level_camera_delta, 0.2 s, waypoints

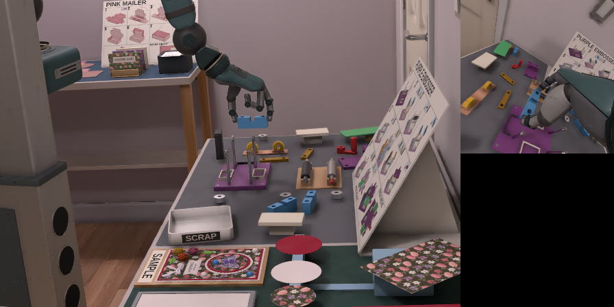R 17 456 1736, 6 98 18, 98 -2 -21, 43, tips 15 7 124, 15 86 125, 6 45 63. Base. Camera 591, -2 30 95, 100 8 0

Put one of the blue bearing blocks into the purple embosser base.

R501500501500500500485t502526497i502475498m500500500 B459499536
